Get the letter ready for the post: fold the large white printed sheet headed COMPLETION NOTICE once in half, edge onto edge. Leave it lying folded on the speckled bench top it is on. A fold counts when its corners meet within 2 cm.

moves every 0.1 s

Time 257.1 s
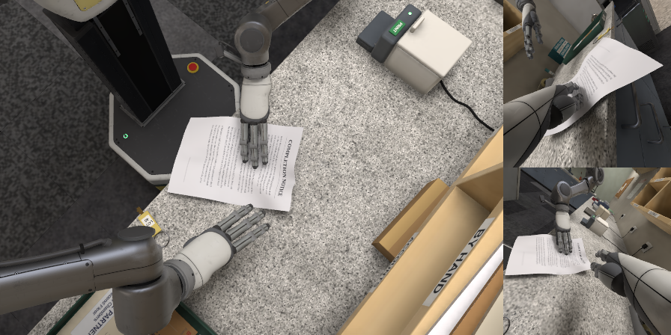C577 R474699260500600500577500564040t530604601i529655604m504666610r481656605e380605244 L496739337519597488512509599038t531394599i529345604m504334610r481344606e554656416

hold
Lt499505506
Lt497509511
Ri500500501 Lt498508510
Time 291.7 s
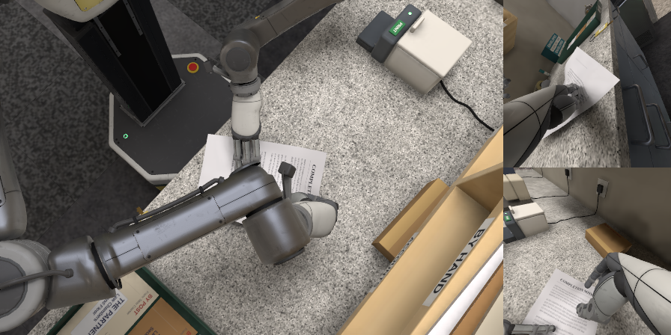C577 R519695285473586543593535487019t515526634i517576635m507547580r489543571e419626247 L493737329527596495512501599039t531395600i529345604m504334610r481344606e551653399

R539511505501501515500 Li501501500
R536516506501501514500
R534522506501500513500 Lt500502502
R532527507501500512500
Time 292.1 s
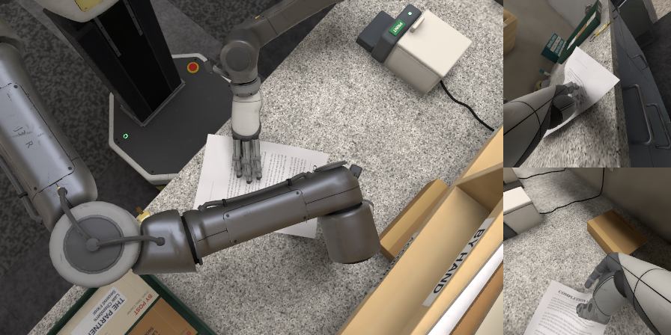C577 R533703287455577545583555489019t515526634i517576635m507547580r489543571e445628260 L493737329527596495512501599039t531395600i529345604m504334610r481344606e551653399

R530530507501500512500
R524528507500500510500
R500500498500500500500 L501500499500500500500
L501500498t500500501
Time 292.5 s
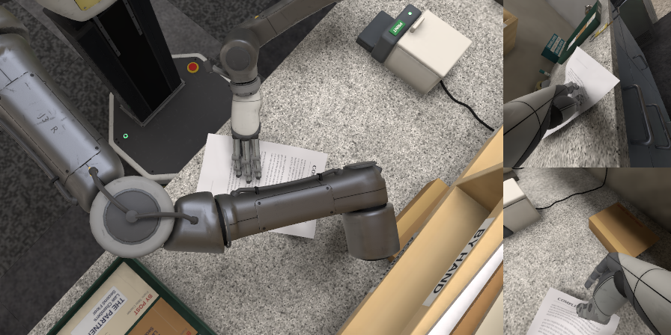C577 R537706289451574546580560490019t515526634i517576635m507547580r489543571e455631268 L493737329527596495513502599039t530395601i529345604m505334610r481344606e551653399

R500501501 Li499500500
L499500502
R499499501 Lt499502502
hold
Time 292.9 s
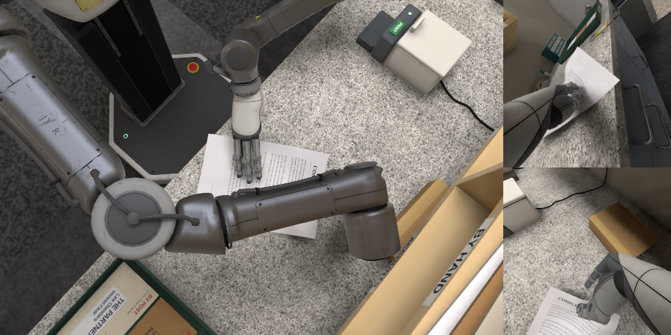C577 R537706289451574546580560489019t515526634i517576635m507547580r489543571e455632268 L493737329527596495513502599039t531395600i529345604m505334610r481344606e551653399

hold
L500500500
hold
Lt500501502
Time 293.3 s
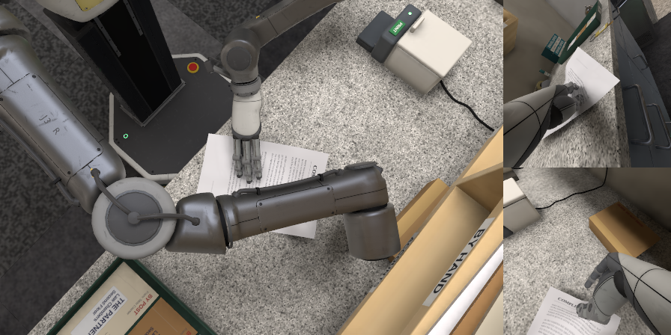C577 R537706289451574546580560489019t515526634i517576635m507547580r489543571e455632268 L493737329526596495513502599039t531395601i529345604m505334610r481344606e551653399

hold
hold
Lt499503503
Lt499502503
hold
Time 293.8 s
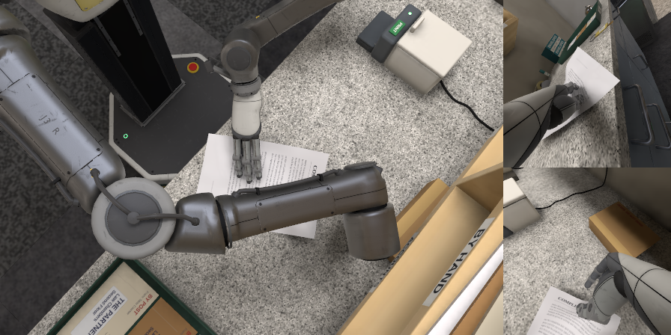C577 R537706289451574546580560489019t515526634i517576635m507547580r489543571e454632268 L493737329526596495513502599039t531395601i529345604m505334610r481344606e551653399

hold
Lt499503503
Lt499502503
hold
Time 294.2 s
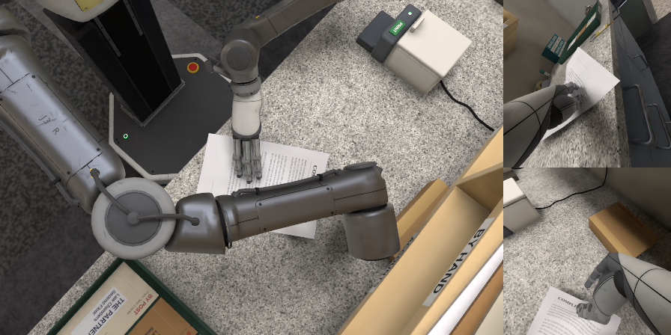C577 R537706289451574546580560489019t515526634i517576635m507547580r489543571e454632268 L493737329526596495513502599039t530395601i529345604m505334610r481344606e551653399

hold
Lt499503503
hold
hold
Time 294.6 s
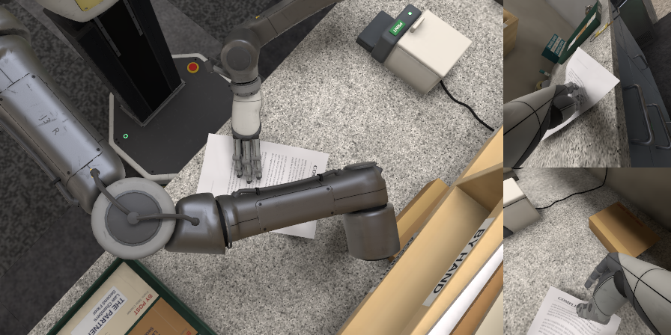C577 R537706289451574546580560489019t515526634i517576635m507547580r489543571e454632268 L493737329526596495513502599040t530396601i529345604m505334610r481344606e551653399

Lt499502502
hold
Lt500501502
hold
hold
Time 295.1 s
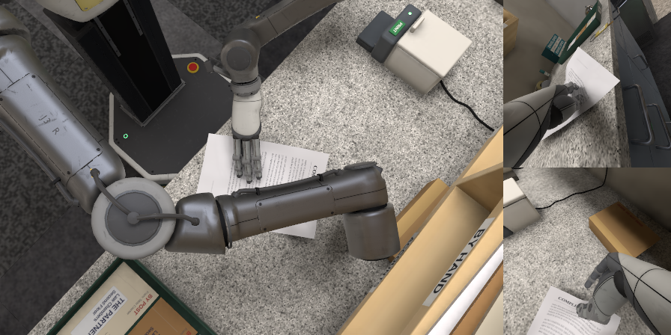C577 R537706289451574546580560489019t515526634i517576635m507547580r489543571e454632268 L493737329526596495513502599039t530395601i529345604m505334610r481344606e551653399

Lt499502503
hold
Lt499504504
Lt500501501
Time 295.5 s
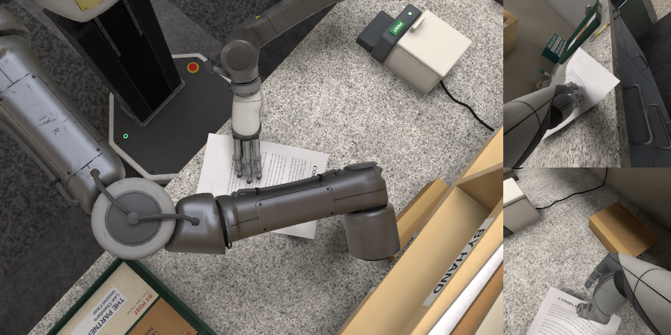C577 R537706289451574546580560489019t515526634i517576635m507547580r489543571e454632268 L493737329526596495513502599039t530395601i529345604m505334610r481344606e551653399

hold
Lt500502502
Lt499503504
hold
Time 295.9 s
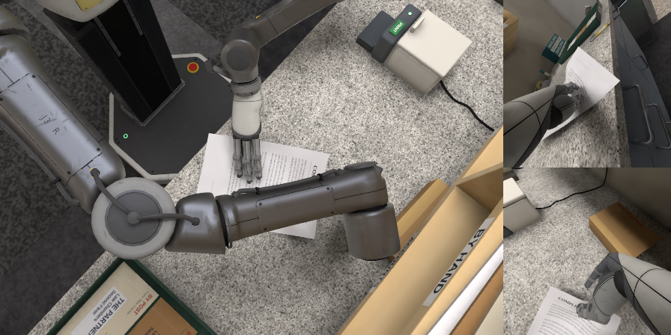C577 R537706289451574546580560489019t515526634i517576635m507547580r489543571e454632268 L493737329526596495513502599039t530395601i529345604m505334610r481344606e551653399

hold
Lt499502503
Lt500501501
R497504500499500499500 Lt499503503
